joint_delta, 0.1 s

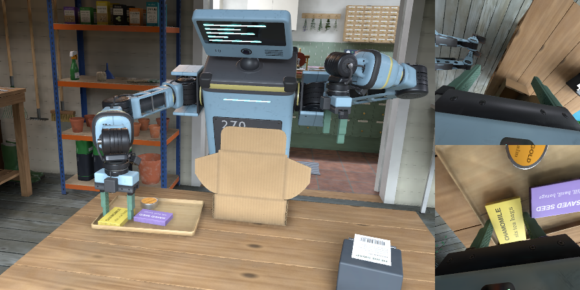R joints 110 34 -84 62 83 -86 30, 648 -299 21, 2 1 -100, 5 100 1, 64. L joints 151 63 -99 123 113 -99 -15, 392 288 230, -2 0 -100, 97 26 -2, 110. Torso joints 380. Camera 1634 141 513, -95 -16 -26, -17 98 3

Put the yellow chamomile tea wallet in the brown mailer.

R513512507536503479523498 L500501500501500500500500
